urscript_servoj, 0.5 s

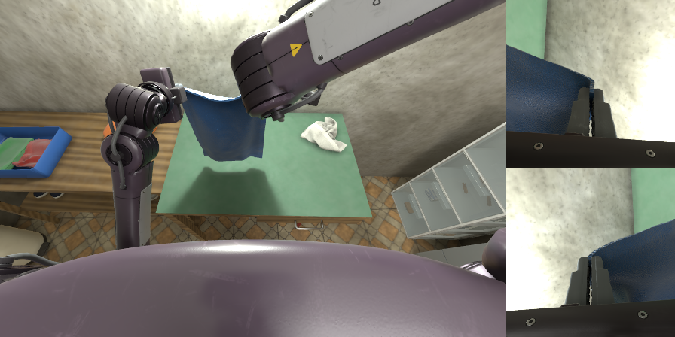R joints 144 2 -129 118 -58 -21 116, 554 -34 463, 85 -3 -53, -53 9 -85, 2. L joints 7 9 -5 134 -8 -79 -68, 555 199 445, 87 -1 -49, 49 8 87, 3. Torso joints 845. Base. Head 0 60. Camera 122 1 778, 50 0 -87, 0 -100 0
servoj([2.5060, 0.0414, -2.2584, 2.0627, -1.0058, -0.3663, 2.0314]) # right
rq_move(249) # right
servoj([0.1224, 0.1505, -0.0874, 2.3308, -0.1338, -1.3809, -1.1916]) # left
rq_move(249) # left
set_torso([0.845])
set_base([0.000, 0.000, 0.0000])
set_head([-0.0011, 1.0481])

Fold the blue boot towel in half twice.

servoj([2.5119, 0.0322, -2.2752, 2.0902, -0.9856, -0.4199, 1.9711]) # right
rq_move(255) # right
servoj([0.1664, 0.0488, -0.0197, 2.3335, -0.2076, -1.4394, -1.3202]) # left
rq_move(255) # left
set_base([0.000, 0.000, -0.0002])
set_head([0.0005, 1.0474])
